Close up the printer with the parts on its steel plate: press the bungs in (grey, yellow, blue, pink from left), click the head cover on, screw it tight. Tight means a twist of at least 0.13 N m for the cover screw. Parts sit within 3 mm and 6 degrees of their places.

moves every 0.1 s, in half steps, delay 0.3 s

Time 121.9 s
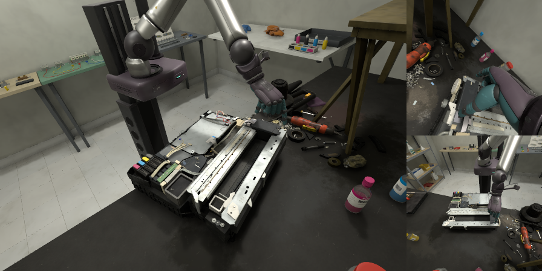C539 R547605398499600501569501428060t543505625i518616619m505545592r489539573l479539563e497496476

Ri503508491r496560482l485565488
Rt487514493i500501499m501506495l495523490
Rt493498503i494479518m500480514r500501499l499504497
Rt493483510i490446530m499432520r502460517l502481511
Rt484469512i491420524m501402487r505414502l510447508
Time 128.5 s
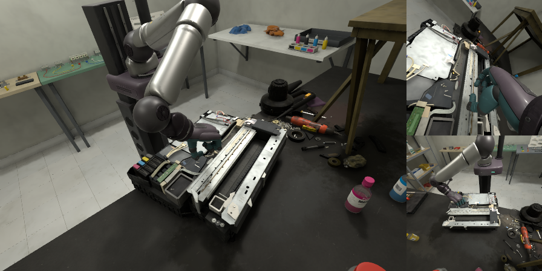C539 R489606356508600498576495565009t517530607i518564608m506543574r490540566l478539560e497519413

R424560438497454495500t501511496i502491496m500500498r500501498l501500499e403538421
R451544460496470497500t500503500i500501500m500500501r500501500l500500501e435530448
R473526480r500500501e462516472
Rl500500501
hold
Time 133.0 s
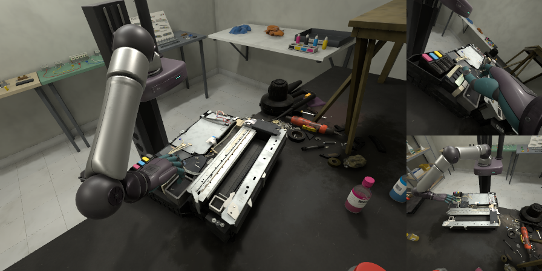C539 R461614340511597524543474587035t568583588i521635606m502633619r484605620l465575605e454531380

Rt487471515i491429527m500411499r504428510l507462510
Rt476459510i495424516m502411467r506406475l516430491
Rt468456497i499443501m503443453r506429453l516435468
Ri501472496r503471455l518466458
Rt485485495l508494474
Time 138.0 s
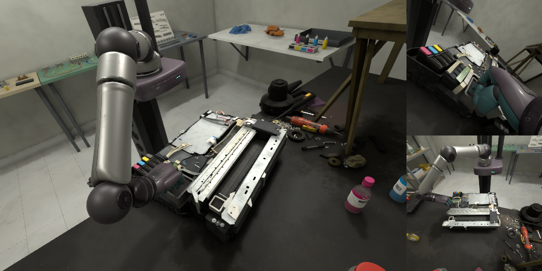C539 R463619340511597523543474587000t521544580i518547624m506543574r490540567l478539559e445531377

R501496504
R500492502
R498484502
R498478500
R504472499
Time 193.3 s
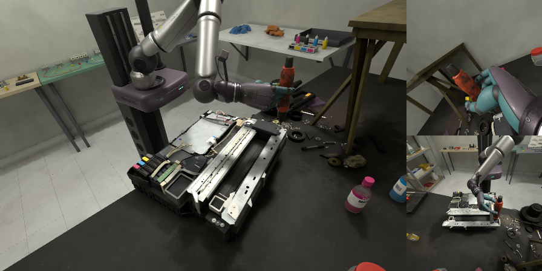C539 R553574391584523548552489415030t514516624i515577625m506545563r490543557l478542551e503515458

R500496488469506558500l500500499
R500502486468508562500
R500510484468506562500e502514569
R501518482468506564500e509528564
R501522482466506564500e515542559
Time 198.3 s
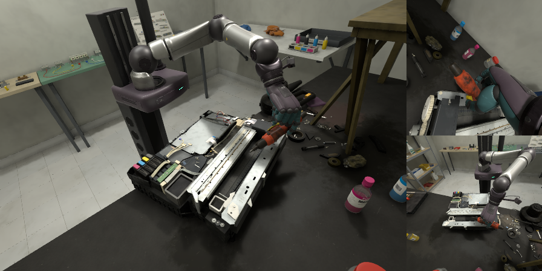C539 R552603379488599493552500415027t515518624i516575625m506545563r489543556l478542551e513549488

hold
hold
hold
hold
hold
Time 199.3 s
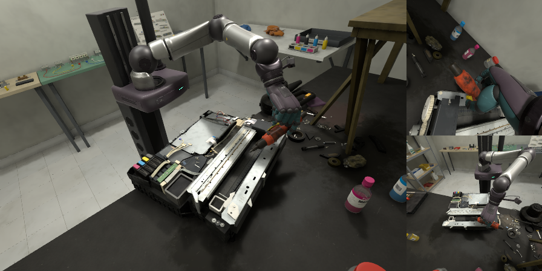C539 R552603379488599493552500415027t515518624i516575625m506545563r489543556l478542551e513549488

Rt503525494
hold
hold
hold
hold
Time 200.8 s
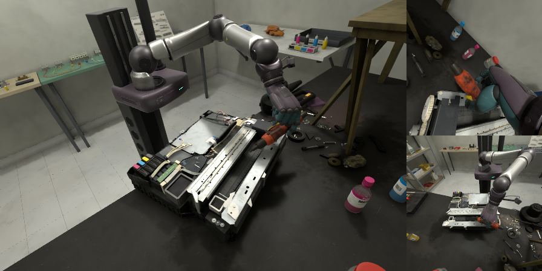C539 R552603379488599493552500415027t516518625i515575625m506545563r489543556l478542551e513549488

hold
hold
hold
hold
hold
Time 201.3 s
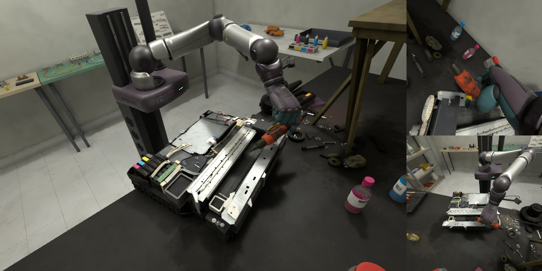C539 R552603379488599493552500415027t516518625i515575625m506545563r489543556l478542551e513549488

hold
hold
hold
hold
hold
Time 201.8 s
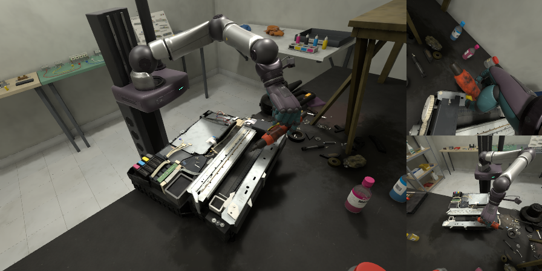C539 R552603379488599493552500415027t516518625i515575625m506545563r489543556l478542551e513549488

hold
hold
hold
Rt501526493
hold
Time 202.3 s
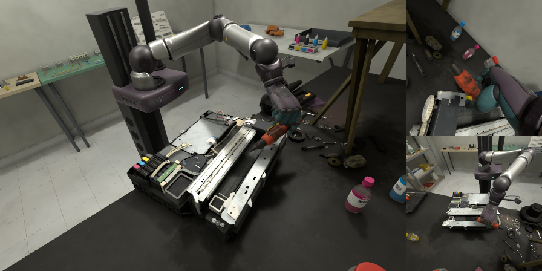C539 R552603379488599493552500415027t516518625i515575625m506545563r489543556l478542551e513549488

hold
hold
hold
hold
hold
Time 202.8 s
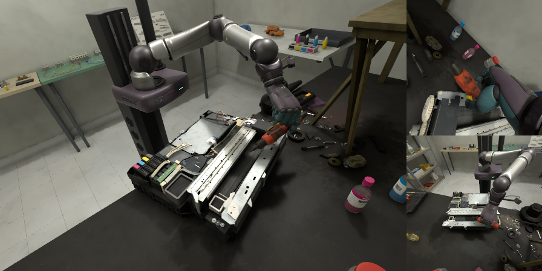C539 R552603379488599493552500415027t516518624i515575625m506545563r489543556l478542551e513549488

hold
hold
hold
R508466513500480500500
R518440527500460502500
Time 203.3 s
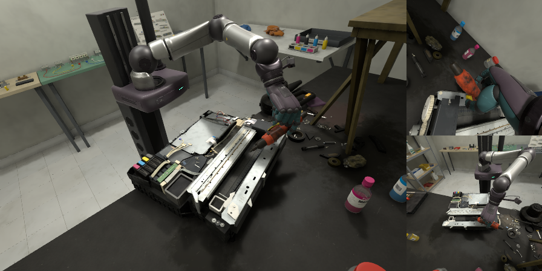C539 R552603379488599493552500415027t516518624i515575625m506545563r489543556l478542551e513549488

R530426543500442500500e477420507
R537436552500432500500e475422504
R542460559500428500500e477434503
R545480563500426500500e480444499
R546494568500426500500e483452493
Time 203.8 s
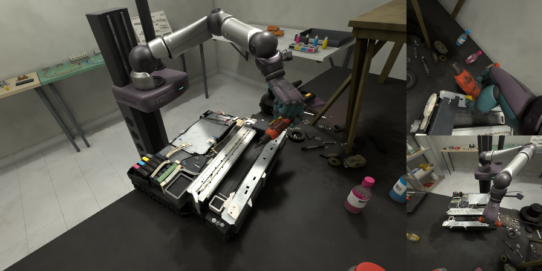C539 R555596383490599491568500427027t516518624i515575625m506545563r489543556l478542551e510539489

R548500568500424500500e486458488
R548502568500424498500e491466482
R548502568500424498500
R548502568500426498500
R548504568500426500500
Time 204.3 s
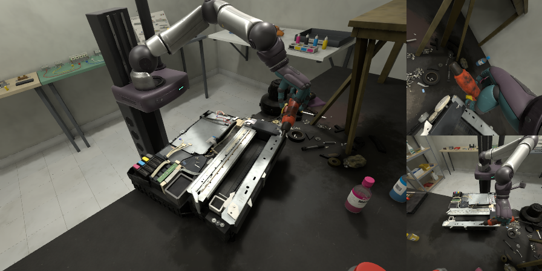C539 R564593394494599487593501462027t516518624i515575625m506545563r489543556l478542551e507531489

R548504568500424500500e507494469
R549506566500424500500e511502467
R549514566498424498500t500525494e515512466
R549528562496426497500e519522464
R552554558494426497500e526540463
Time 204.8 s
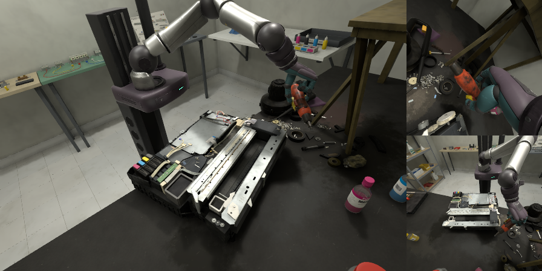C539 R575595408501599486599501516027t516518624i515575625m506545563r489543556l478542551e507527483

R553580552490428497500e530554464
R552606546489434494500e534570465
R551622538485438492500e533580469
R546628531485444490500e531586468
R541626526487450490500e527588470
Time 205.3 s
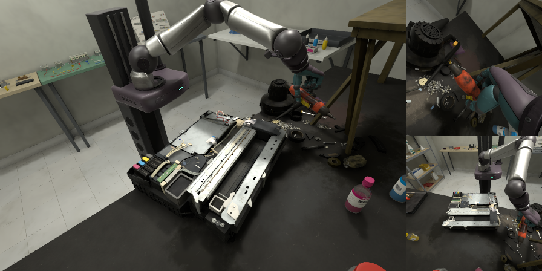C539 R586604419509598485579502561027t515518624i516575625m506545563r489543556l478542551e512534477

R530608519493464493500
R518586513496476497500
R507562505500488500500t503525494
R502546502502496502500
R498538500504500503500
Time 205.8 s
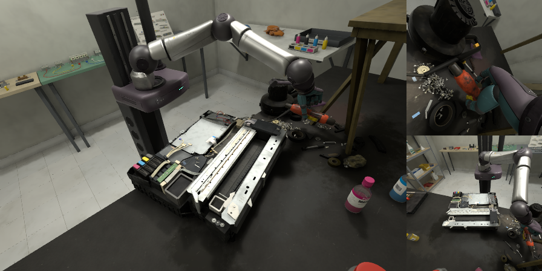C539 R594626425519597482556504583027t514518624i516575625m506545563r489543556l478542551e516547472

R498532500503500505500
R498522500
R498510502
hold
hold
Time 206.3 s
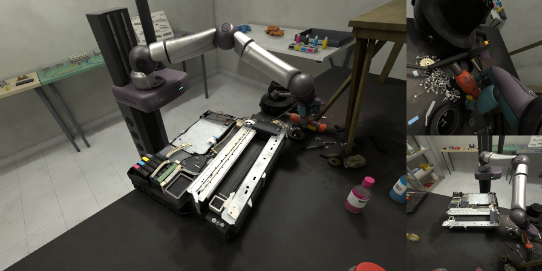C539 R595637425518597484552505585027t516518624i516575625m506545563r489543556l478542551e518554467

hold
hold
R496500499t502523495i502478495
Rt501510498i501490498
Rt500499500i500501500
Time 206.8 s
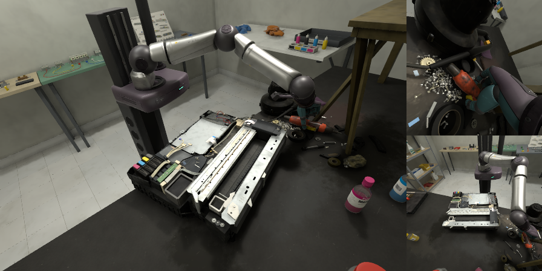C539 R595638426518597484552505586027t515518624i515575625m506545563r489543556l478542551e518555467

Rt500498500i500502500
R498500500t500498500i500503500
Rt501494500i500506500m500499504r500498502l500499501
Ri500507500m500498507r500498506l501498505
Rt501496500i500504500m500498508r500500505l501499504
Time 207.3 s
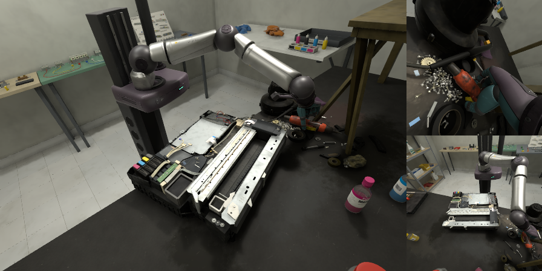C539 R595638426517597484552505585033t514513624i515579625m506545563r489543556l478542551e518555467

Rt500500499i500499500m500500506r500500503l501499503
Rt500501500i500498500m500501504r500500502l501498503
Rm500501503r500500502l501498503
Rr500501503
Rt500501500r500500502
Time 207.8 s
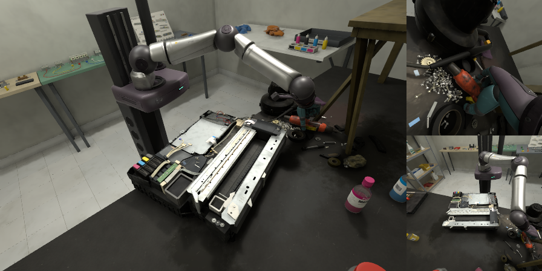C539 R595638426517597484552505585039t515509624i515584625m506543572r490541561l478540555e518555467

Rr500500502l500501501
hold
Rr500499501l500501501
R498482500r500499501
R498462500e497486508
R496440499e497476510
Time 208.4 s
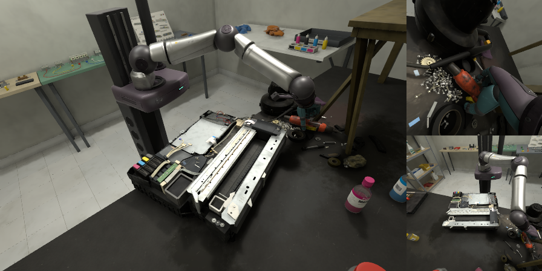C539 R595638426517597484552505585038t515510624i515583625m506544574r490541565l478539559e518555467

R492428499
R486422498
R478422497
R479436495
R482458495
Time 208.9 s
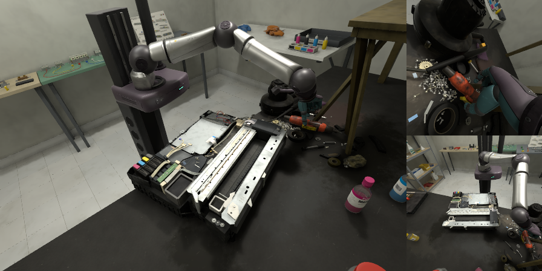C539 R595630425518597484552505585038t515510624i515583625m506544574r490540566l478539559e517551468

hold
hold
hold
hold
R485462490506524503500e491480517
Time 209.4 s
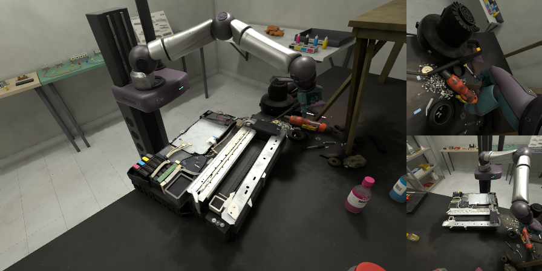C539 R592621425518597484552504585038t515510624i515583625m506544574r490540566l478539559e516544470

R471426477509548505500e484454528
R460392468515572506500e474430537
R453382463519582507500e468424540
R451394460519588507500e467432542
R451416460518590505500e469446546
R453448463516590504500e474466551
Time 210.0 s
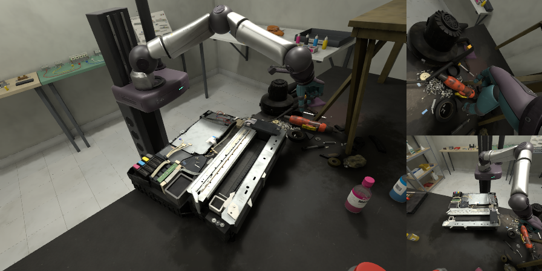C539 R588610422511598486570502571038t515510624i515583625m506544574r490540566l478539559e514539473

R455474465512592502500e478482555
R455490465512592500500e481494558
R455498465510592500500e483504558
R455500465510592498500e485512558
R455502465509592497500e487518557
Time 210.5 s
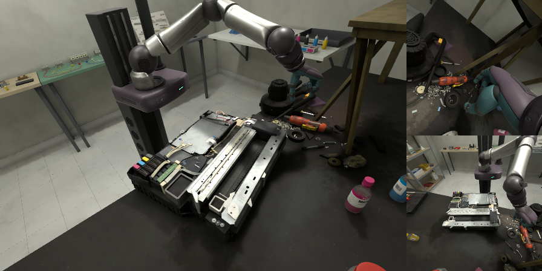C539 R579598414501600494599500513038t515510624i515583625m506544574r490540566l478539559e507528484

R455502465509592495500e489526557
R454502467507592493500e492534555
R454502467507592493500e494542554
R452504467505592491500e497552550
R454502467505592491500e501562545
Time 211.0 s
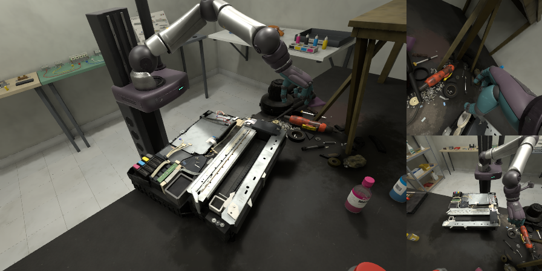C539 R571599408501600500589499454038t515510624i515583625m506544574r490540566l478539559e505531495

R454504467503592490500e504574539
R454502467503592490500e507582533
R454502467501590490500e511588522
R458502469500584490500e510582516
R463502474499574492500e509570507
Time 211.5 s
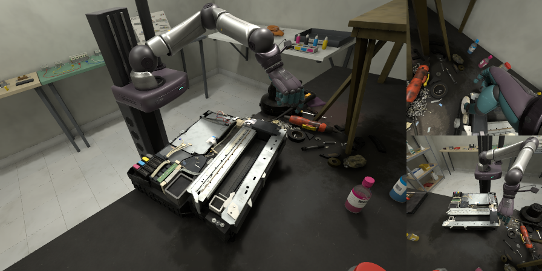C539 R563599402506600501552498415038t515510624i515583625m506544574r490540566l478539559e505540502

R474500482499552494500e508548499
Re504528501
hold
hold
hold
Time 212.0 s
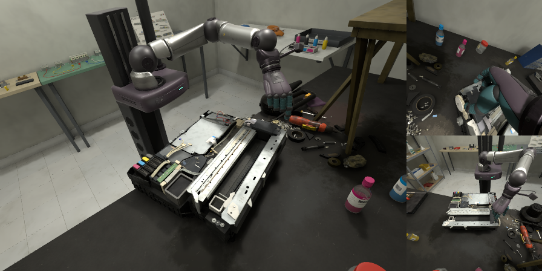C539 R557600397512599497504496400038t515510624i515583625m506544574r490540566l478539559e506555505

hold
hold
Rt500497501i500503501
Rt500491501i500511501
Rt500483500i500517499
Rt500481498i500518497
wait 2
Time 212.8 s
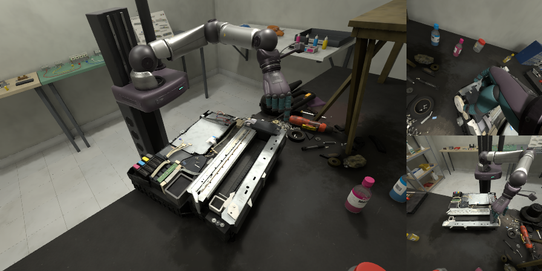C539 R557600396512599497502496400052t515502625i515594626m506544574r490540566l478539559e507555505

hold
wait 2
R492504499501512496500t500515501i500484500
R488508496501524494500t500516500i500482497
R485512494499536492500t500514498i500483494
R483512491499542492500t500509492i501486484e507544493
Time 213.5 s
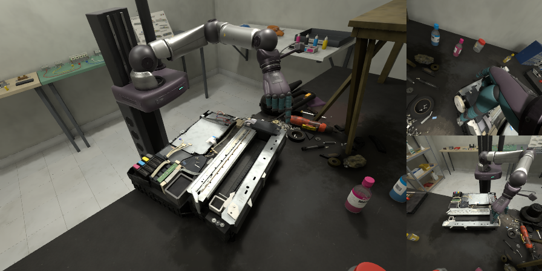C539 R557600396512599497502496400071t515488623i515605624m506544574r490540566l478539559e507555505

R481514491499546492500t500512485i501488487
R481514491497546491500t500510485i501490490
R481516493497546491500t501511489i501491497
R481514491497546491500t501511496i501488500
R481516491497548491500t501510499i501489501
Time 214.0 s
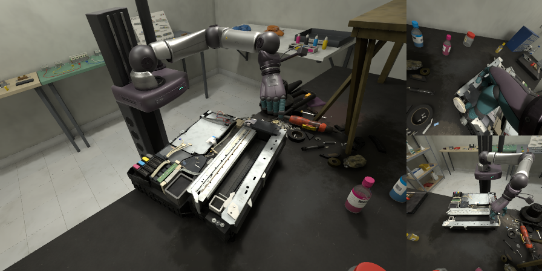C539 R554603395516598492475497403030t516514611i516575608m506544574r490540566l478539559e508562504

R481516491497546493500t501510500i500495500e509540479
R483526493497540493500i501497500e507542483
R486534496497530495500t501505499e504540486
R490530497498520498500t500496499i501497499e501524494
Rt500500498i501493497m500500498r500500498l501500499e501514496
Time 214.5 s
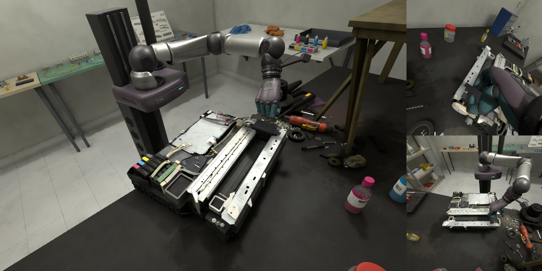C539 R551606393517597485447496415010t517528607i518564608m506544574r490540566l478539559e509569501

Rt500501500i500499499m500500501r500500501l500500501
Rt500505499i500496498m500500499r500500499l500500499
Rt500503501i499503501m500500501r500500501l500500501
hold
Rm500500501
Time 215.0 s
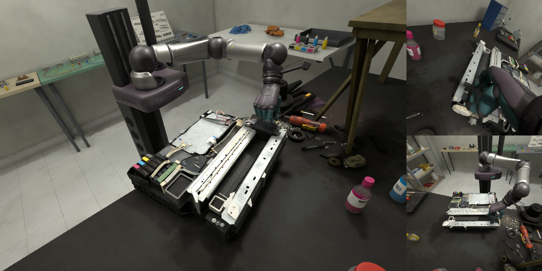C539 R550610393517597483440496420007t517530606i519559606m506544573r490540566l479539559e509572500

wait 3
R505506497
R509514491
R514520490
R512524490500498498500
R507522493
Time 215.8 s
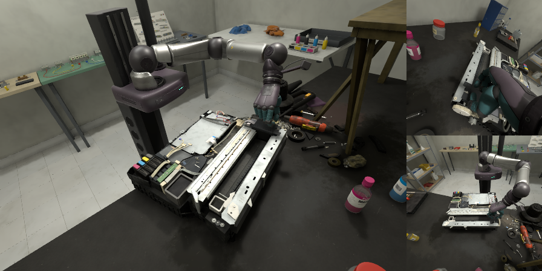C539 R551611393517597483440496420005t517532606i518561607m506544574r490540566l478539560e509573499

R503520494
R498514498
hold
hold
hold
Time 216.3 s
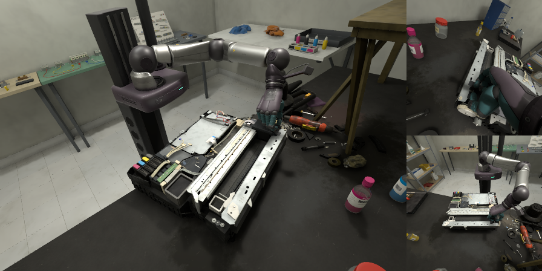C539 R553615391518597483441497420005t517532606i518561607m506544574r490540566l478539560e510574498

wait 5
R498502500
Rt499499501
hold
hold
Rt500504501i501496501
hold
R496502499t500504500i501495500
Ri500495500
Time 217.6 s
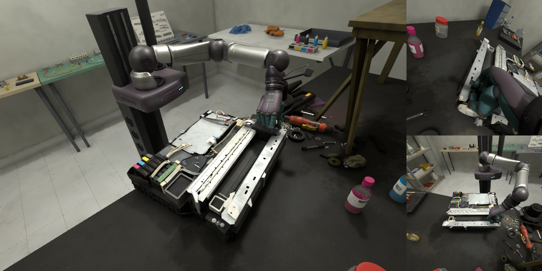C539 R553616391518597483441497419005t518532606i518561607m506544574r490540566l478539560e510574498

Ri500495500
Rt500497500i500499500
Rt500499500i500499499m500500499r500500499l501500499
Rm500500497r500500497l501501498
Rt500501500i500498499
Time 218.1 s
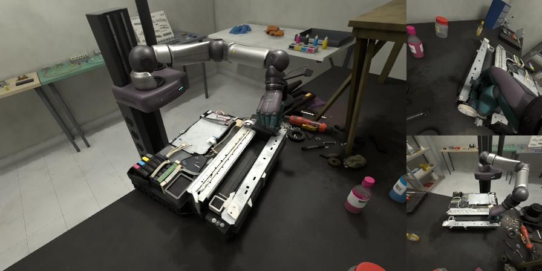C539 R553616391518597483441497419000t518537606i519555608m506544574r490540566l478539560e510574498

Rm500500497r500500497l500500498
Rm500500498r500501498l500500498
hold
Rm500500499
hold
